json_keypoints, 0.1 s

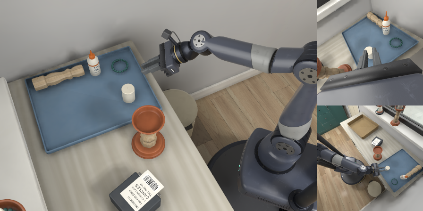R 609 -2 161, 77 32 -55, 38 -92 -1, 15. Base. Camera 336 654 1080, 17 -49 -85, -94 -35 2
{"arm": {"points": [516.9, -41.4, 227.4, 602.4, 13.8, 161.4, 615.9, -18.8, 161.0]}, "base": [0.0, 0.0, 0.000]}

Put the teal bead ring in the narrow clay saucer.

{"arm": {"points": [543.3, -67.3, 198.2, 631.8, -18.8, 130.9, 642.8, -52.0, 130.7]}}
